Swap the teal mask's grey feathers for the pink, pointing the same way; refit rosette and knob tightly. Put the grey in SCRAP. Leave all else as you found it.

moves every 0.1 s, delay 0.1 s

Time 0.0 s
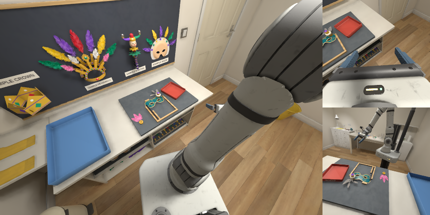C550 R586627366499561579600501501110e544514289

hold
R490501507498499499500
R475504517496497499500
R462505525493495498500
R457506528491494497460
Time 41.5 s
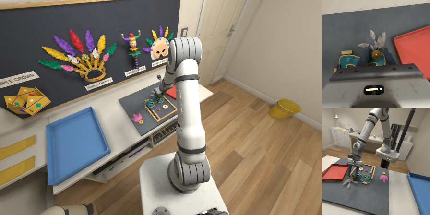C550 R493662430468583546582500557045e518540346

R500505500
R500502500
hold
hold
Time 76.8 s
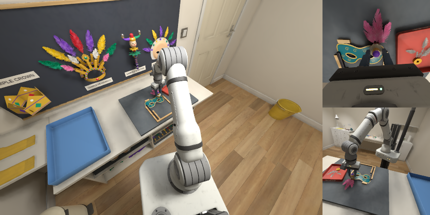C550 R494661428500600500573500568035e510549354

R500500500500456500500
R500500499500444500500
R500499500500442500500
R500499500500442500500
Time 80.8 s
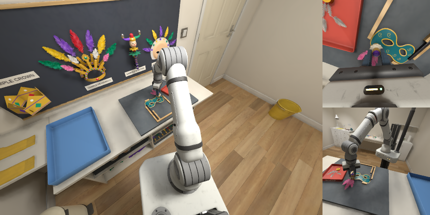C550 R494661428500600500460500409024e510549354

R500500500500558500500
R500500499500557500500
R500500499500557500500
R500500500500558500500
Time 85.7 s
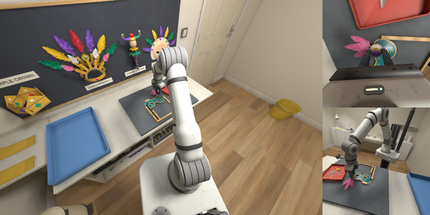C550 R494661428500600500575500434034e510549354

hold
hold
R500499500500500500480
hold
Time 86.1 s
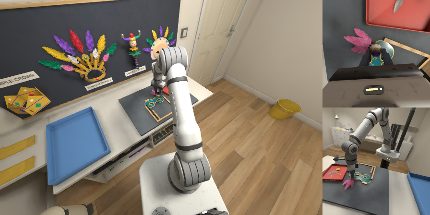C550 R494661428500600500587500451034e510549354

hold
hold
hold
hold
R500500500500504500500
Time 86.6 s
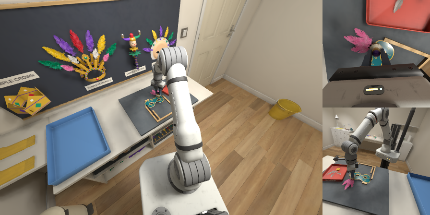C550 R494661428500600500587500451025e510549354

R500500500500524500500
R500500500500545500500
R500500500500555500500
R501500500500557500500
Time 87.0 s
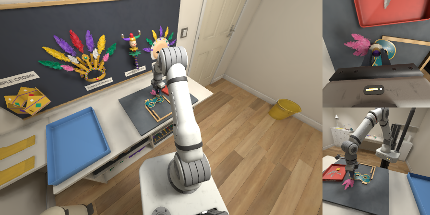C550 R494661428500600500567500426025e510549354

R501500500500558500500
R500500500500558500500
R500500500500558500500
R500500499500558500500
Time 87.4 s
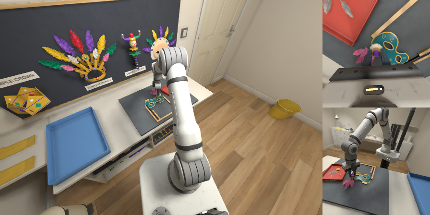C550 R494661428500600500490500401025e510549354

R500500499500558500500
R500500500500558500500
R500500500500558500500
R500500500500557500500
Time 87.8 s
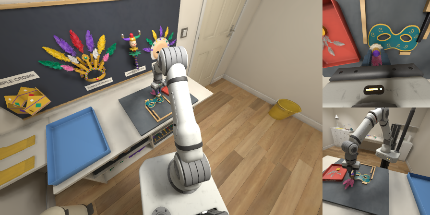C550 R494661428500600500419500441025e510549354

R500500500500557500500
R500500500500558500500
R500500500500558500500
R500500500500558500500
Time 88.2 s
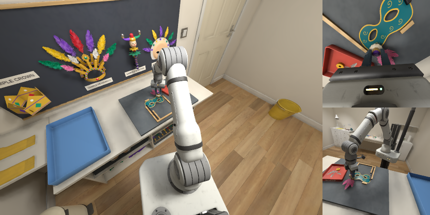C550 R494661428500600500402500520025e510549354

R500500500500558500500
R500500500500558500500
R500500500500558500500
R500500500500558500500
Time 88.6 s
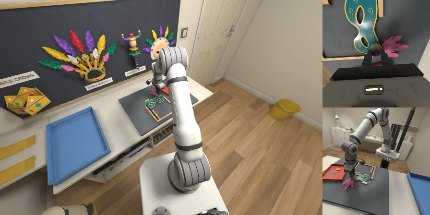C550 R494661428500600500450500586025e510549354

R500500499500558500500
R500500499500558500500
R500500500500558500500
R500500500500554500500
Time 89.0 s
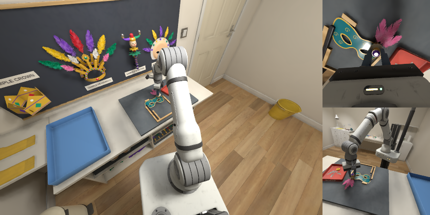C550 R494661428500600500531500595025e510549354

R500500500500534500500
R500500500500513500500
hold
hold
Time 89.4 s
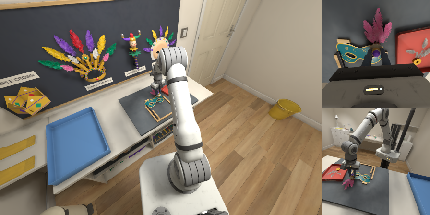C550 R494661428500600500574500568025e510550354

R500500500500500500510
R500500500500500500509
hold
hold
R500500499500496500500
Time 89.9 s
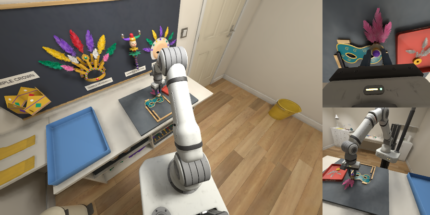C550 R494661428500600500574500568034e510550354

R500499499500477500500
R500499500500456500500
R500500500500445500500
R500500500500442500500
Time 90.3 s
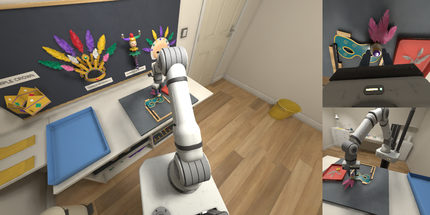C550 R494661428500600500549500587034e510549354

R500500500500442500500
R500499500500442500500
R500500500500442500500
R500500500500442500500
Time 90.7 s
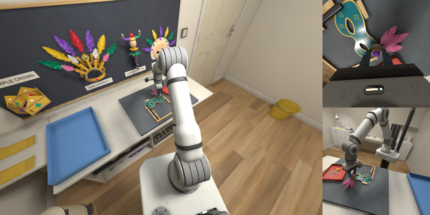C550 R494661428500600500468500595034e510549354

R500500500500442500500
R500500499500443500500
R500500499500443500500
R500499500500442500500
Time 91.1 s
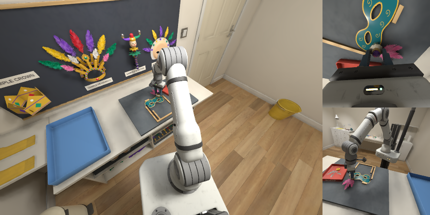C550 R494661428500600500408500539034e510549354

R500499500500442500500
R500500500500442499500
R500500500500442499500
R500500500500442500500
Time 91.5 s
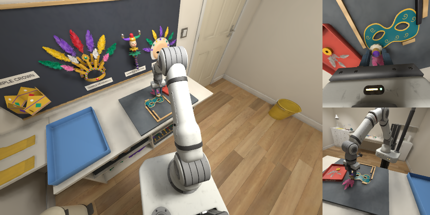C550 R494661428500600500409500458034e510549354

R501500500500442500500
R501499500500446500500
R500499500500466500500
R500500500500487500500
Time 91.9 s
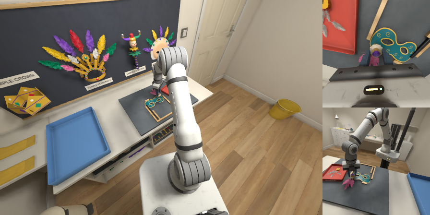C550 R494661428500600500469500405034e510549354

hold
R500500499500500500480
hold
hold
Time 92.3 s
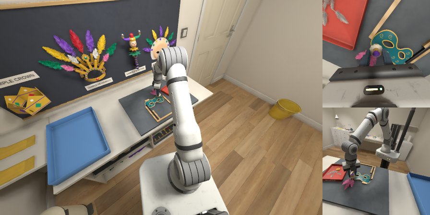C550 R494661428500600500480500402034e510549354

hold
hold
hold
R500500500500504500500
